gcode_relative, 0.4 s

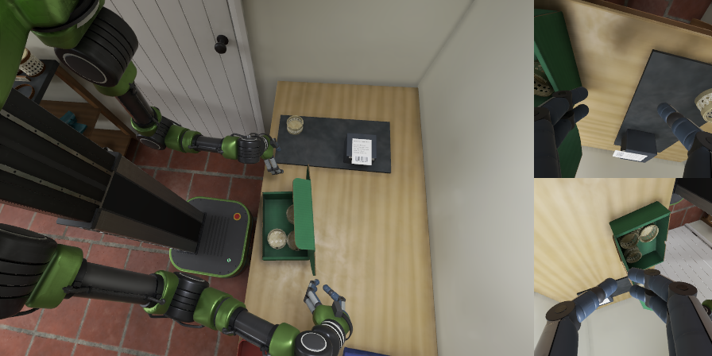R 618 -186 1079, -18 57 -80, -97 3 25, 13, tips 0 -16 145, 12 14 146, -12 15 146. L 430 256 931, 37 0 -93, -14 99 -6, 83, tips 0 51 145, 12 -50 147, -12 -49 147. Base. Camera 533 -165 1881, -13 33 -93, 99 15 -9

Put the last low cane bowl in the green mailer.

T1 G91 G1 X0.0 Y0.0 Z0.0 A0.0 B0.0 C0.0 S13.5
T2 G91 G1 X5.8 Y92.1 Z-1.7 A0.6 B1.2 C0.4 S83.3
